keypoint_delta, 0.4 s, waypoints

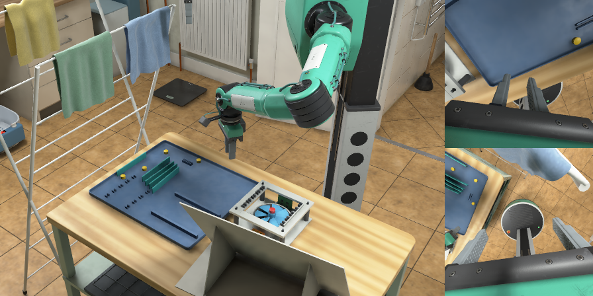R -110 721 1816, 0 100 0, -6 0 100, 110. L 31 1044 1456, 1 100 0, -29 0 96, 28. Base. Camera 2018, 0 58 82, 100 -1 0

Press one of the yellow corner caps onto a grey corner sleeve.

R500500500500500500500500500 L415508575480500490519501513 B500500500
